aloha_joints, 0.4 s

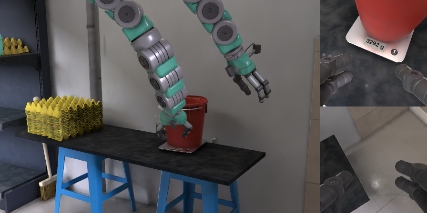R joints -8 25 0 14 22 5 65, 904 -63 675, 54 17 -82, 25 -97 -4, 54, tips 0 -36 145, 12 35 147, -12 35 147. L joints -27 32 5 13 121 -17 46, 722 206 486, 21 64 -74, 95 -30 1, 55, tips 0 37 146, 12 -35 147, -12 -35 146. Camera 351 -1177 897, 22 95 -21, 97 -23 -1
[-0.467, 0.555, 0.092, 0.228, 2.106, -0.288, 0.802, 0.44, 0.000, 0.037, 0.146, 0.012, -0.035, 0.147, -0.012, -0.035, 0.146, -0.140, 0.437, 0.000, 0.246, 0.376, 0.089, 1.138, 0.43, 0.000, -0.036, 0.145, 0.012, 0.035, 0.147, -0.012, 0.035, 0.147]

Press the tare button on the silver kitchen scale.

[-0.506, 0.523, 0.069, 0.254, 2.145, -0.306, 0.846, 0.44, 0.000, 0.036, 0.146, 0.012, -0.036, 0.147, -0.012, -0.035, 0.146, -0.140, 0.437, 0.000, 0.246, 0.377, 0.089, 1.137, 0.43, 0.000, -0.037, 0.145, 0.012, 0.035, 0.147, -0.012, 0.036, 0.146]
